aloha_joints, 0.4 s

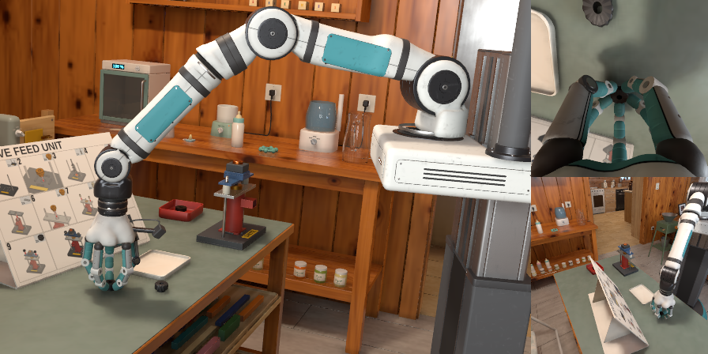R joints -10 71 68 0 41 -28, 693 112 20, 0 0 -100, 78 62 0, 22, tips 0 -20 146, 18 -7 146, 11 16 146, -11 15 145, -18 -6 146. Torso joints 810. Camera 313 1421 565, 6 -97 -22, -99 -7 8
[-0.174, 1.243, 1.186, -0.001, 0.710, -0.494, 0.14, 0.000, -0.020, 0.146, 0.018, -0.007, 0.146, 0.011, 0.016, 0.146, -0.011, 0.015, 0.145, -0.018, -0.006, 0.146, 0.810]

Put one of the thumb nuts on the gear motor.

[-0.175, 1.232, 1.193, -0.001, 0.714, -0.494, 0.05, 0.000, -0.006, 0.138, -0.001, 0.001, 0.134, -0.001, -0.001, 0.134, 0.000, -0.001, 0.134, 0.001, 0.000, 0.134, 0.810]
